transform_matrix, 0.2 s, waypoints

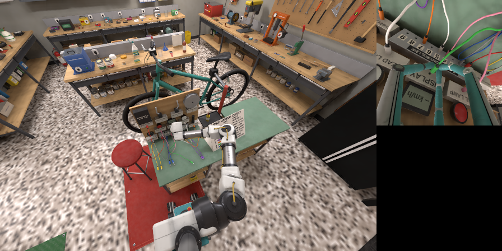R 715 -90 155, 52 6 -85, -11 99 0, 5, tips 0 -19 198, 4 1 199, -4 1 200. Base. Camera 13 -29 1165, 57 -17 -81, -30 -95 -1
matrix: -0.846 -0.112 0.521 0.715 -0.093 0.994 0.062 -0.090 -0.525 0.004 -0.851 0.155; gripper: 0.005; thumb: 0.000 -0.019 0.198; index: 0.004 0.001 0.199; middle: -0.004 0.001 0.200
base: 0.000 0.000 0.000

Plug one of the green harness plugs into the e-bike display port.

matrix: -0.844 -0.111 0.524 0.721 -0.092 0.994 0.062 -0.090 -0.528 0.005 -0.849 0.153; gripper: 0.017; thumb: 0.000 -0.009 0.195; index: -0.014 -0.009 0.191; middle: 0.015 -0.009 0.191
